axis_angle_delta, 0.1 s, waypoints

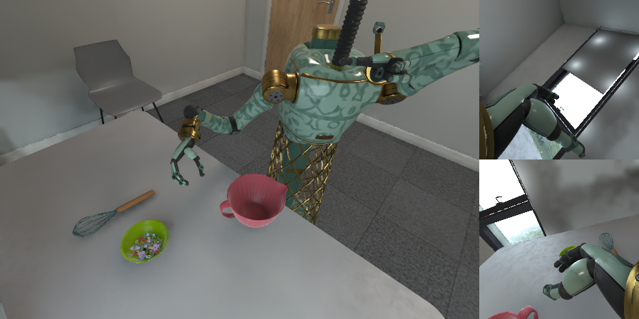R 319 -426 918, 68 53 -50, 53 -83 -16, 36, tips 13 15 105, 18 63 106, 3 63 105. L 350 -87 1241, 39 -91 14, -90 -41 -17, 81, tips 13 10 103, 18 -89 104, 3 -89 105. Camera 741 -319 1385, -73 3 -69, 2 100 3

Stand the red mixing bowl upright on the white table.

right position: -0.1 2.0 -3.2; rotation: 0.32 0.95 -0.05 0.4; gripper: 2.0; thumb: 0.0 0.7 0.0; index: 0.0 -0.8 0.0; middle: 0.0 -0.8 0.0
left position: 0.0 0.0 0.0; rotation: -0.68 -0.73 -0.10 0.1
